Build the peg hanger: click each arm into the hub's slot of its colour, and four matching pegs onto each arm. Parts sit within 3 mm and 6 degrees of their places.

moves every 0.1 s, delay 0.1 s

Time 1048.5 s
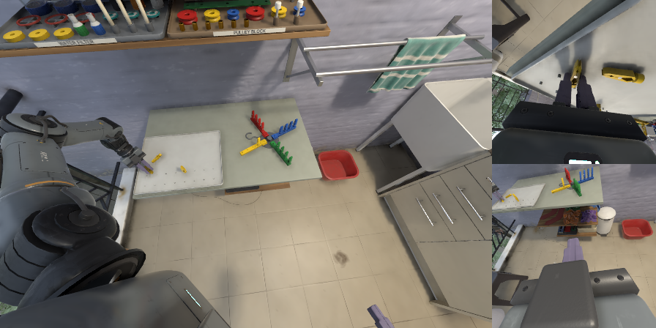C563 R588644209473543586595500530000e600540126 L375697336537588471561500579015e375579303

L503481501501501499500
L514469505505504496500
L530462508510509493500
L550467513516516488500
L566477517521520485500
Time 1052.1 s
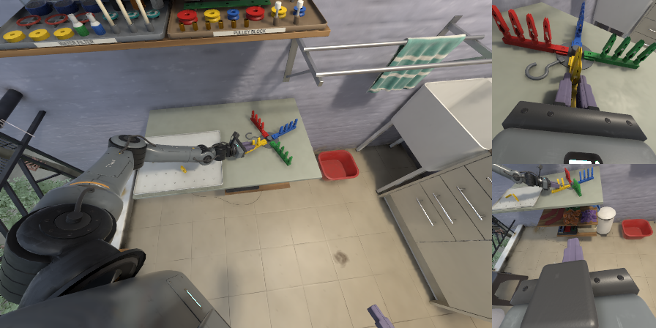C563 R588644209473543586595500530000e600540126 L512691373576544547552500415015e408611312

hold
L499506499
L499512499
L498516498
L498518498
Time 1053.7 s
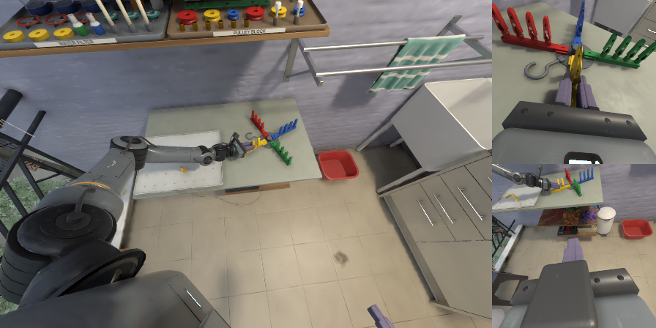C563 R588644209473543586595500530000e600540126 L512692373577543547552500415015e409612312

hold
hold
hold
L499499500
L494496496
L484492492499499500500
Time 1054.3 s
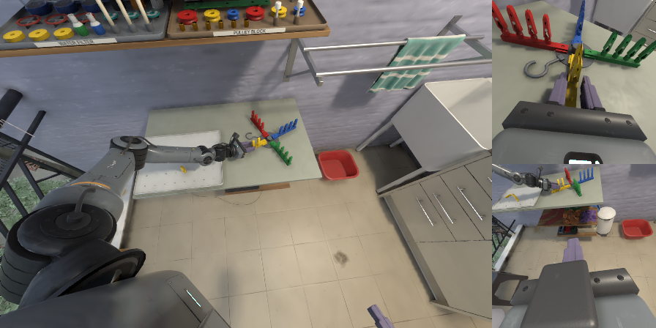C563 R588644209473543586595500530000e600540126 L511692372577544547552499415028e407611312

L467484488491494497500
L452477486480488493500
L439479487470481489500
L432485488463474486500
L431490489461471485500
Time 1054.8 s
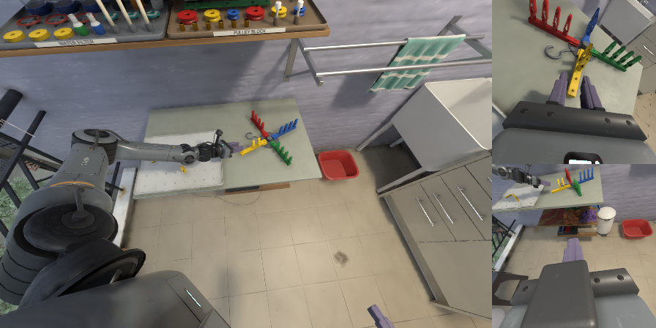C563 R588644209472543586595500530000e600540126 L487683366572551548568465435028e384593308

L433492490461469484500
L433494491462467484500
L433496492464466485500
L434498492465464485500
L435499493466463485500
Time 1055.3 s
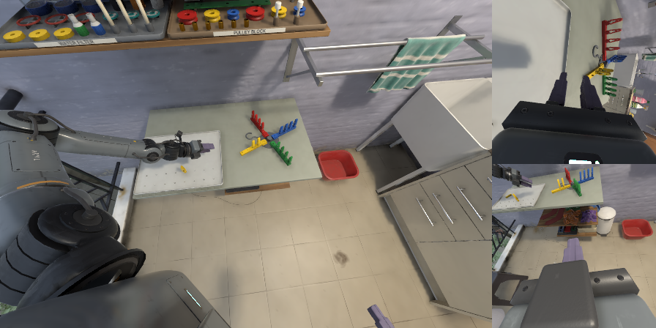C563 R588644209472543586595500530000e600540126 L446679360558567546560427531028e372570301

L437500493468462485500e490471488
L436501494469460486500
L436502494471459486500
L436504494472458487500
L437506495474456487500
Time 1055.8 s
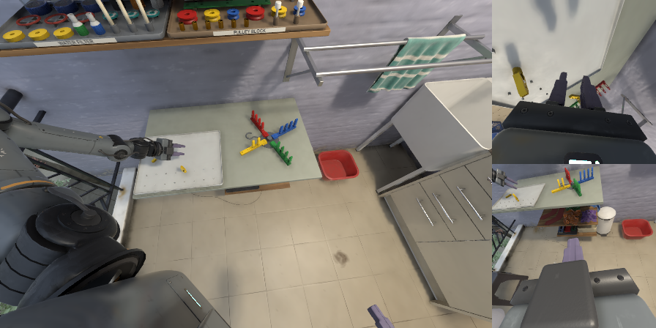C563 R588644209473543586595500530000e600540126 L414679356545578543501451587028e368556295

L439508496476456487500
L445510496479459489500
L452512498482463491500
L464515500487471493500
L476516501491479495500
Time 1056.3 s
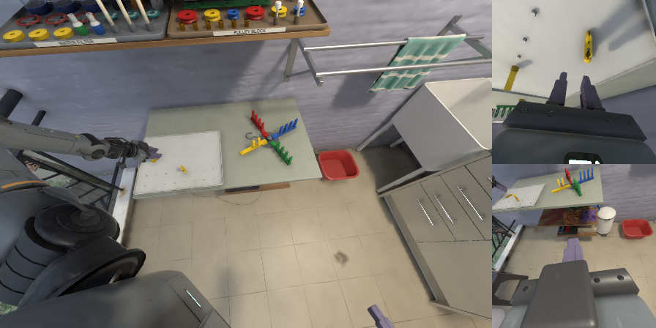C563 R588644209473543586595500530000e600540126 L384685355531587539430493571028e367556294

L488513502495488497500
L496509502498495499500
hold
L500502500
hold
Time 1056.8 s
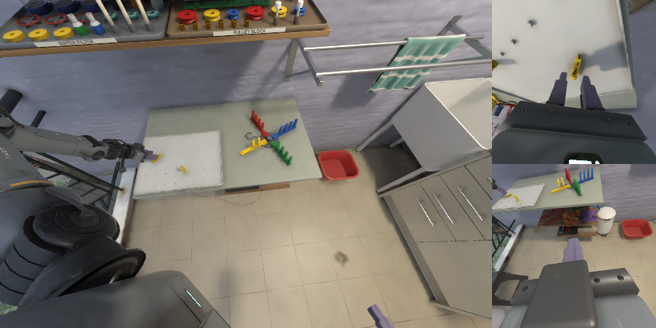C563 R588644209473543586595500530000e600540126 L379690355528588538420500559028e367560295

L500500500
hold
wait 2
L501505503
L503511505
L505514506
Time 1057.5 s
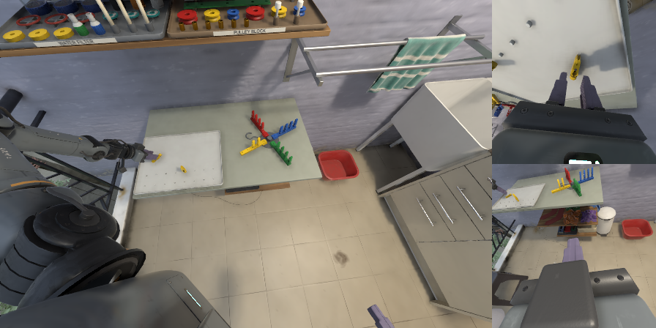C563 R588644209473543586595500530000e600540126 L379691356528588538420500560028e368562296

L504514506
L503510504
L502505502
L500502501
hold
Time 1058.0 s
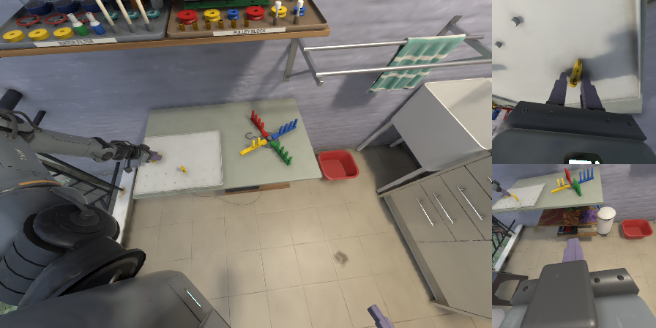C563 R588644209473543586595500530000e600540126 L381697358528588538420500560028e369567298

L500500500
hold
L500500500500500500472
hold
hold
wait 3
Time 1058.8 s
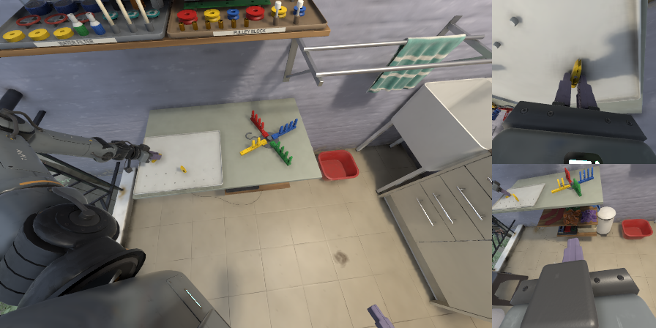C563 R588644209473543586595500530000e600540126 L381697358528588538420500560015e369567298

L500499500
L500491500
L503482500501502501500
L517471502505513503500
L534465503510524505500
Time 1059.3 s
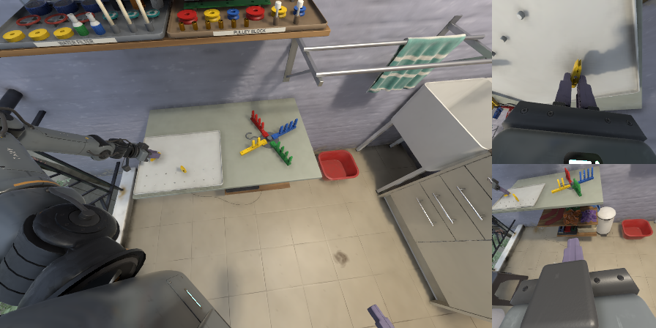C563 R588644209473543586595500530000e600540126 L384689358529588538425496566015e368560296

L548468505515534508500
L557475505519540510500
L560482505521542511500
L560486505523541511500
L560489505524540511500
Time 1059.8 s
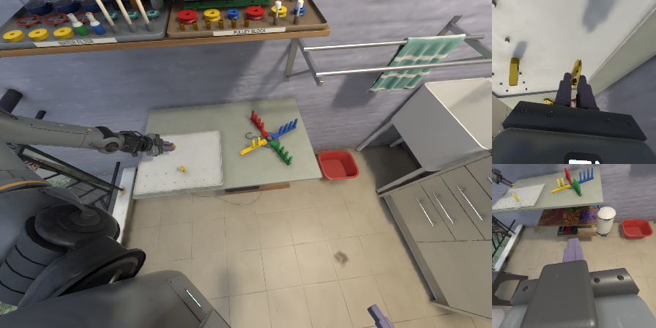C563 R588644209473543586595500530000e600540126 L417675361544579543497454589015e368555296

L560491505526539512500
L559493504527538513500
L559494504528537513500
L559495505530536513500
L559496506531535513500
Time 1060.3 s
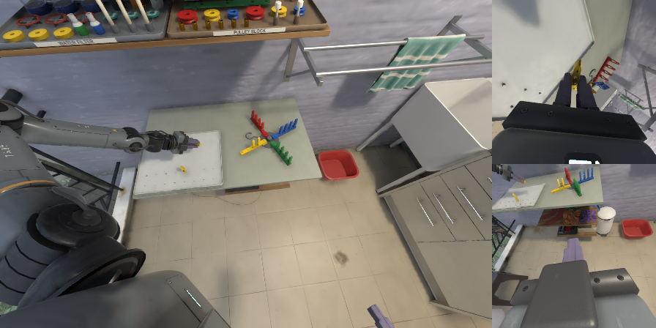C563 R588644209473543586595500530000e600540126 L450672364558568546560427532015e371566301

L559498505532534514500
L559500504533533514500
L558502504535531514500
L558503505536530514500e523536513
L558506504536528514500
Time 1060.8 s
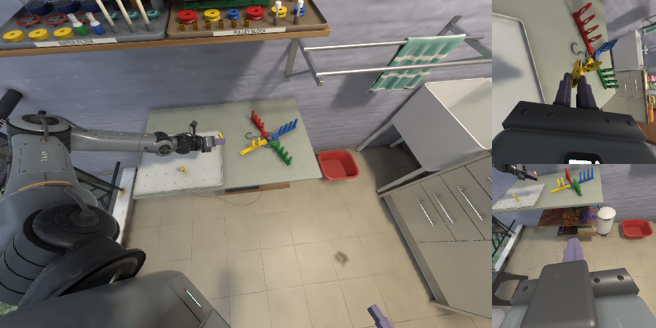C563 R588644209473543586595500530000e600540126 L483673367570554547571453448015e380585307

L558508505537527513500
L552517503534523513500
L543523502529518511500
L525526501518511506500
L508526500507504502500
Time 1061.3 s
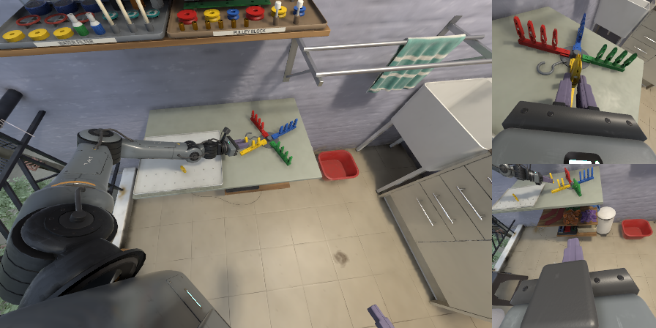C563 R588644209473543586595500530000e600540126 L504682368576544547553499415015e397604311

L499519500
L499511500
hold
L500501500
hold
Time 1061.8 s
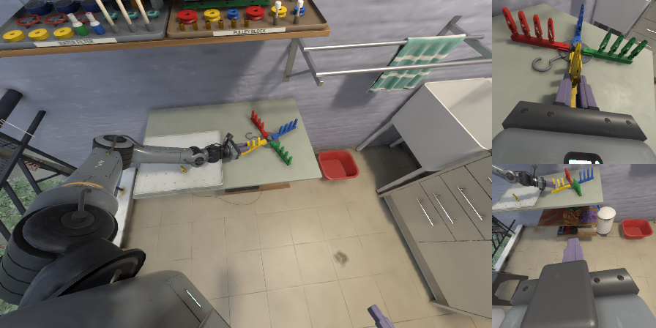C563 R588644209473543586595500530000e600540126 L504688368576544547553500415015e400608310

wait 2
L499502500
L498504500501501501500
L499505500
L500505500500500500500
L500505500
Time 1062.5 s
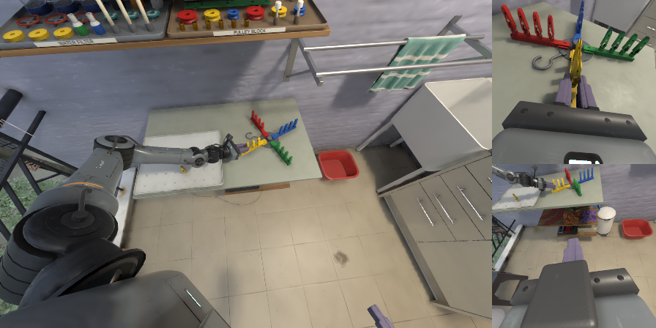C563 R588644209473543586595500530000e600540126 L504690368577544547552501415015e400609310

L500504500
hold
L500501500
hold
hold
L499506500
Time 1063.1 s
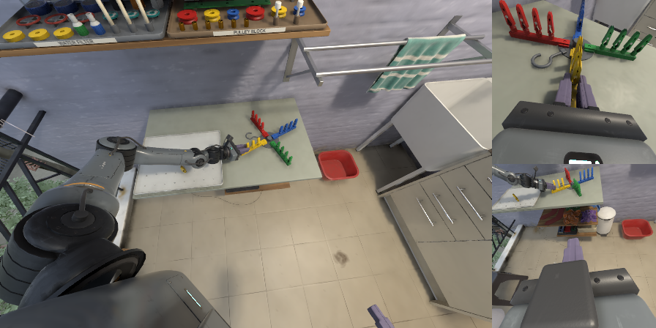C563 R588644209473543586595500530000e600540126 L504691368577544547552501415015e401609310

L499512499
L498515498
L498517498
L497517498
L497516498
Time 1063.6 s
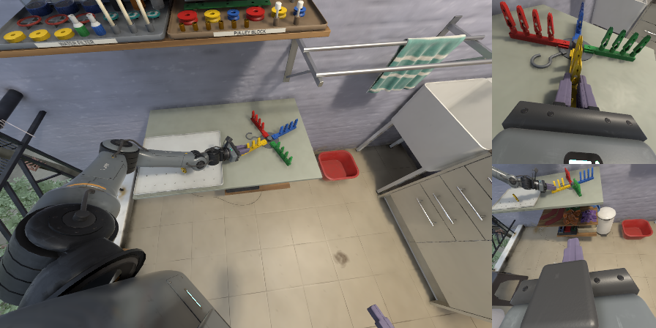C563 R588644209473543586595500530000e600541126 L504692368578540547552500414015e402612309

L498510498
L499503499
L499502499
hold
hold
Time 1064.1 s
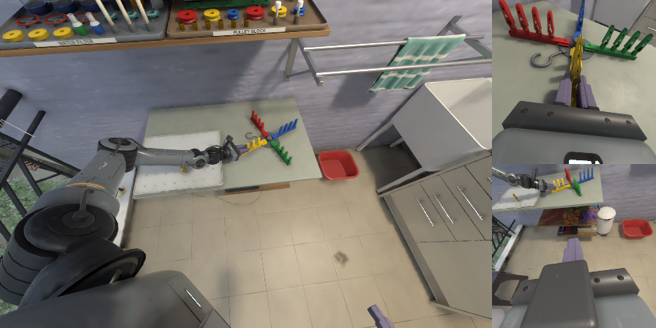C563 R588644209473543586595500530000e600540126 L504692369577543547552501415015e401610310

hold
L499502499499500501513
hold
hold
hold
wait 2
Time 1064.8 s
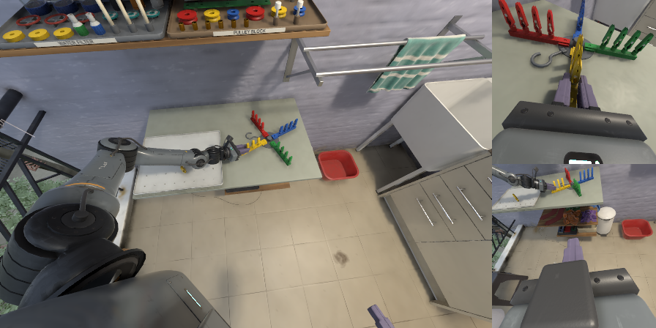C563 R588644209473543586595500530000e600540126 L504692368577544547552501415028e401610310

L499499500
L494496497
L486491492
L474483486497496501500
L462477482493492503500
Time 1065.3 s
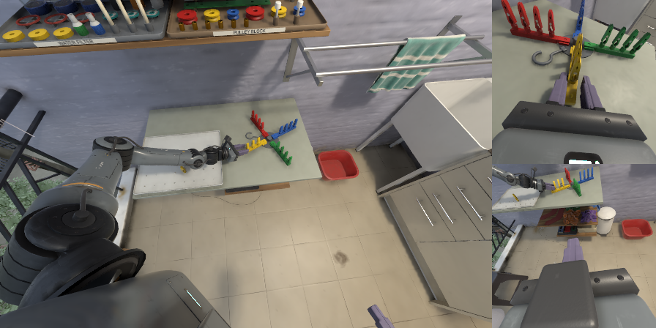C563 R588644209473543586595500530000e600540126 L498688365575546548554499416028e394605309

L450477477489487505500
L442482474486482507500
L438487472484478508500
L436490472484476508500
L434494472486474508500
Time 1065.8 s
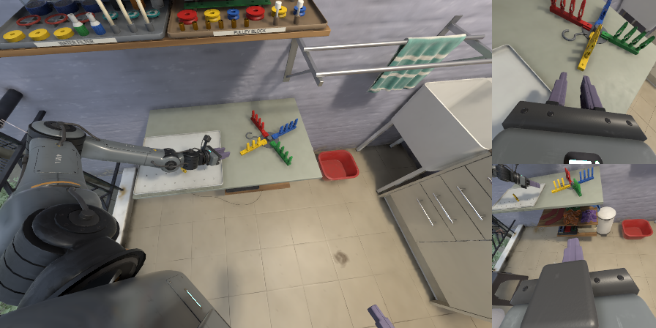C563 R588644209472543586595500530000e600540126 L466679350549567555580489441028e375580304

L433497472487473508500
L433501471488471508500
L434503472490471508500
L439509474492473508500
L447514478494476507500
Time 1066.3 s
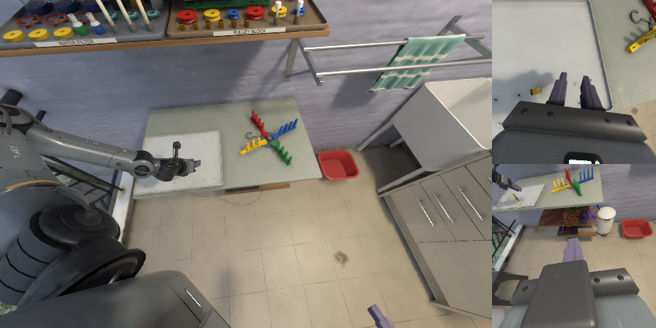C563 R588644209472543586595500530000e600540126 L434678336513582556599494486028e370562299

L466520485497484505500
L483523493499492503500
L494519497
L498511499
L500505500500499500500
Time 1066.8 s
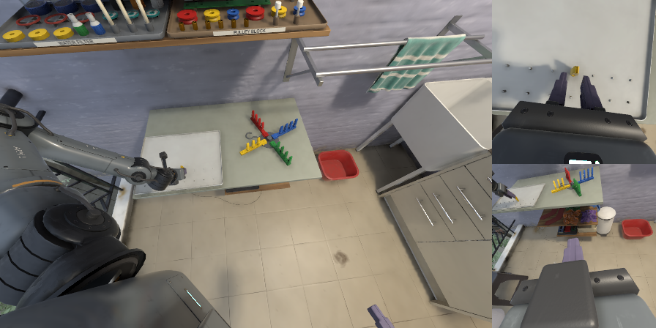C563 R588644209473543586595500530000e600540126 L421688331496585553600500507028e371568300

hold
hold
hold
hold
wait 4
L501505505500498500500
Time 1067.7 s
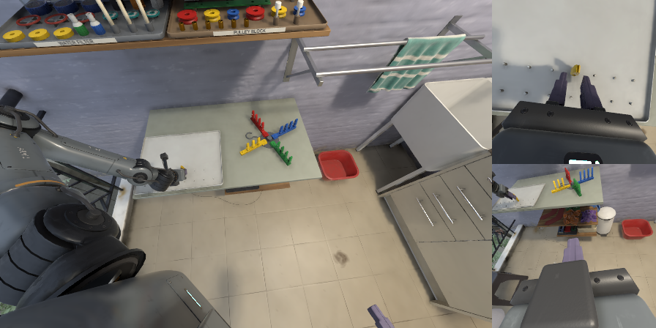C563 R588644209473543586595500530000e600540126 L421689331496585553600500508028e371568300

L501510510500496500500
L500513513500496500500
L499513512
L499509508499499501500
L499505504
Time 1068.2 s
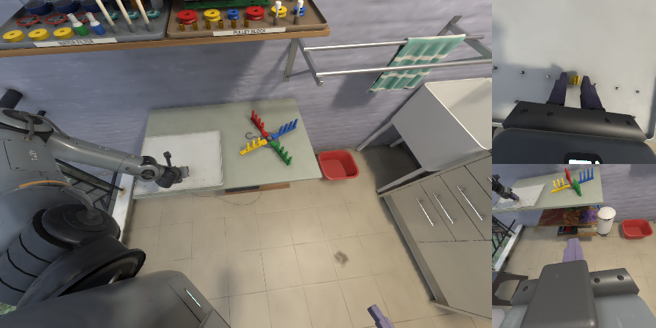C563 R588644209473543586595500530000e600540126 L421695337493585552599501513028e373574302

hold
hold
L500500500
hold
L500500501500500499472
hold
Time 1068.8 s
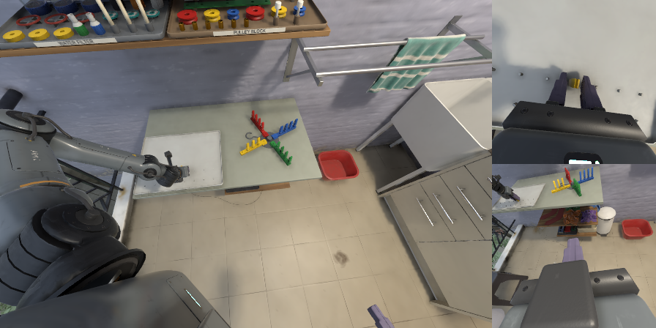C563 R588644209473543586595500530000e600540126 L421695337493585552599500513028e373575302

hold
hold
hold
hold
L500498500
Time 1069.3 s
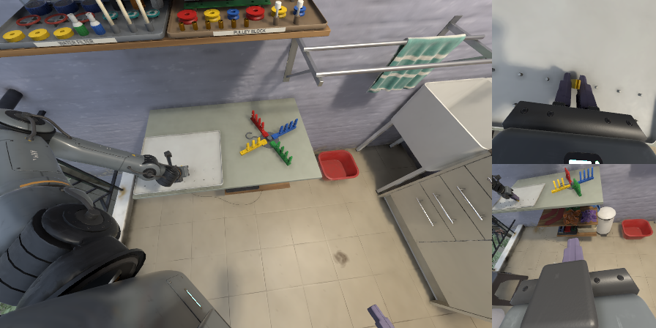C563 R588644209473543586595500530000e600540126 L421695337493585552599500513016e373575302

L500492500
L503484501500501501500
L517475506499507501500
L533469512497514501500
L547473517496520501500
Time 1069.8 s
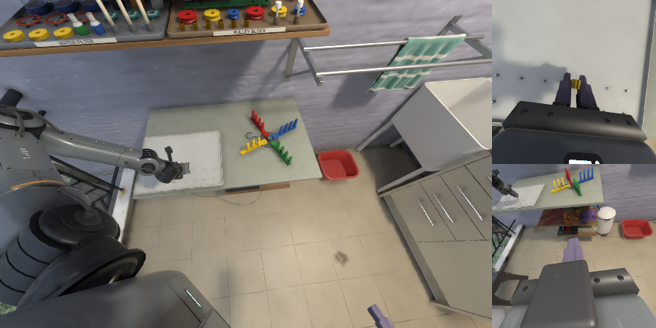C563 R588644209473543586595500530000e600540126 L428685340498586551600501502016e372569302

L556481521496524501500
L562488522496527500500
L564491523497527499500
L564494523499527499500e523525517
L563498523501528499500
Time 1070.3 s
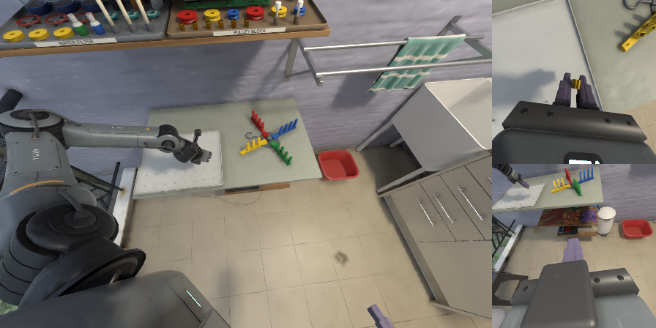C563 R588644209473543586595500530000e600540126 L461678352521589541589500454016e380581308

L564501523502528498500
L561505521502527497500
L556508520503524497500
L548512517503521497500
L532517511503514498500
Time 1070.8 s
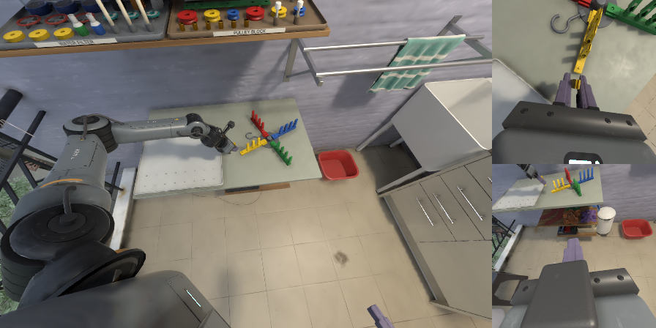C563 R588644209473543586595500530000e600540126 L493681363542586529557500418016e398595316

L516519506502507499500
L506515502501503499500
L501510500
hold
hold
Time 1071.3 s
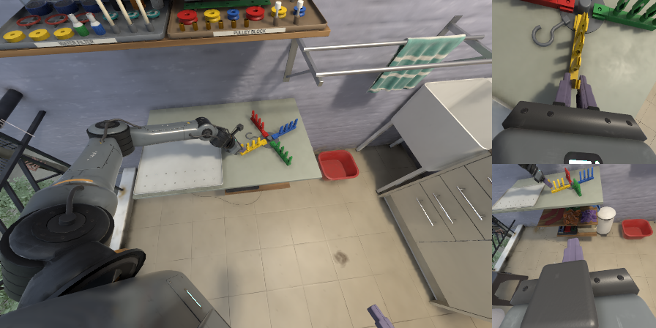C563 R588644209473543586595500530000e600540126 L498688365545585528551501414016e403599317

hold
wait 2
L500503501500500501500
L500506501500499501500
L500506501500499501500
L500505500
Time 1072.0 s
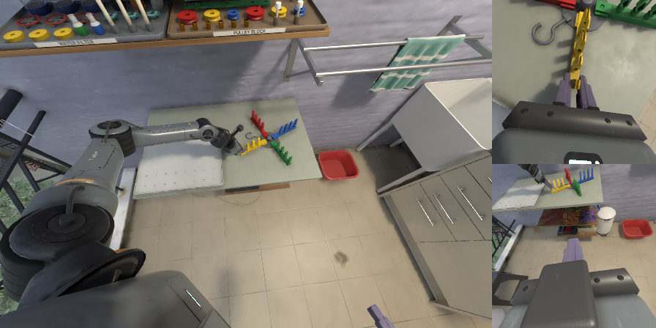C563 R588644209473543586595500530000e600540126 L498690365544585528552501415016e404600317

L500504500
L500504500
hold
hold
L500500500
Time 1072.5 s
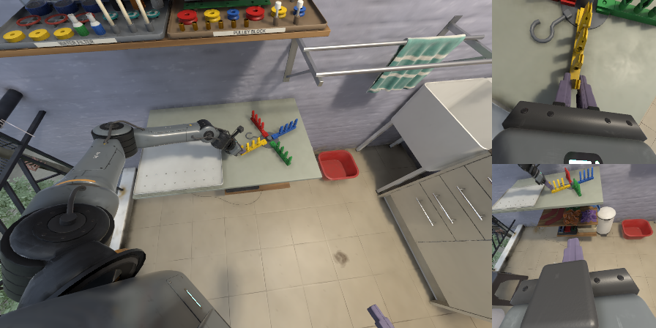C563 R588644209473543586595500530000e600540126 L498692365544585528552501415016e405601317

hold
L500501500
L499506500
L499512499
L498514499
L498516498
L498516499
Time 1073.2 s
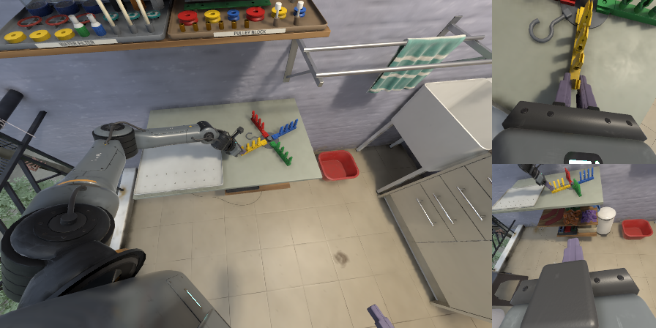C563 R588644209473543586595500530000e600541126 L498693365545585528552501415016e405602316

L498515499
L498509499
L499503499
L499501499
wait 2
L499501500500500501512
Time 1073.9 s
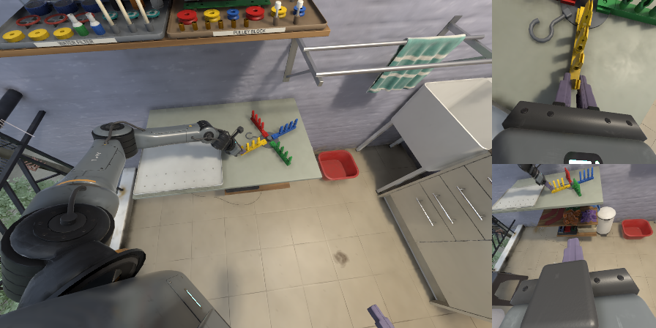C563 R588644209473543586595500530000e600540126 L498693365545585528552501415016e405602316

hold
hold
hold
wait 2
L501499500
L498494498
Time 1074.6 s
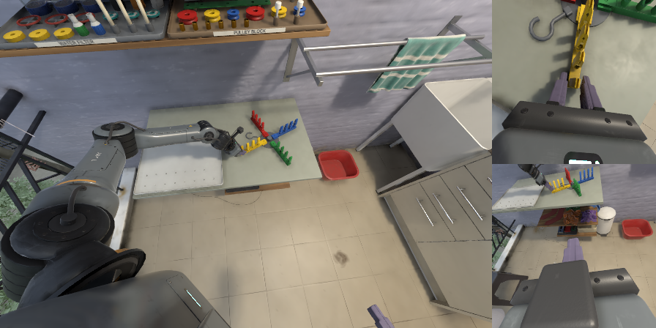C563 R588644209473543586595500530000e600540126 L498693365544585528552501415028e405601316

L494487496
L488475491
L482466484
L477470471
L475480458
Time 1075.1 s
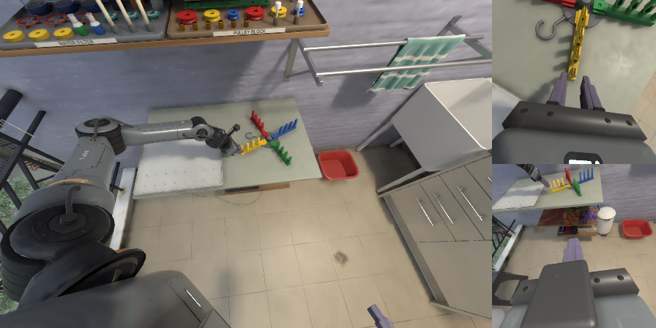C563 R588644209473543586595500530000e600540126 L490679357544585529552502415028e393592314

L476490454
L481496460
L488499474
L493500486
L497501494
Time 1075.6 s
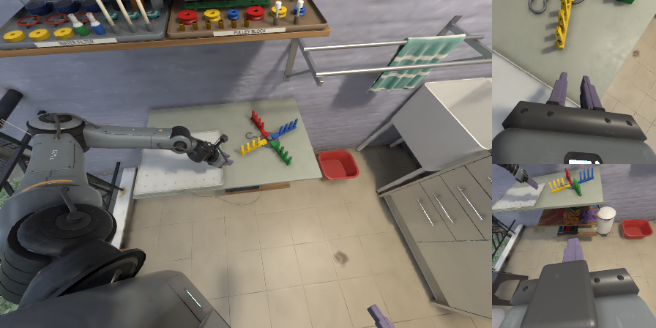C563 R588644209473543586595500530000e600540126 L481676340544585528552502415028e382584309

L499500498
L500500500
hold
hold
hold
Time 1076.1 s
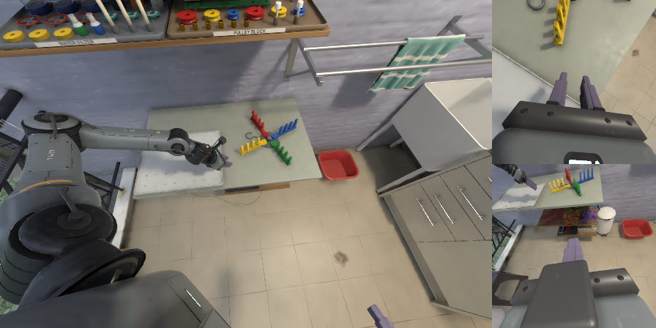C563 R588644209473543586595500530000e600540126 L481677339544585528552501415028e382584309

hold
hold
hold
hold
hold
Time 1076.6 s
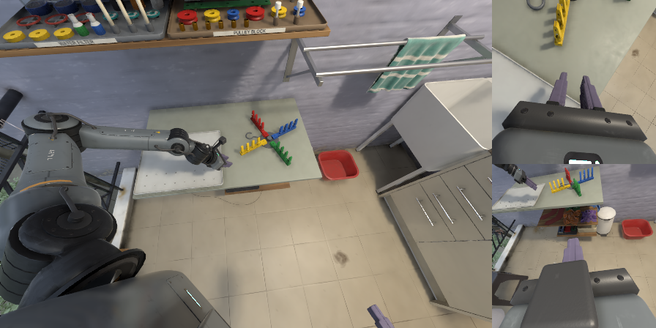C563 R588644209473543586595500530000e600540126 L481677339544585528552501415028e382584309

done
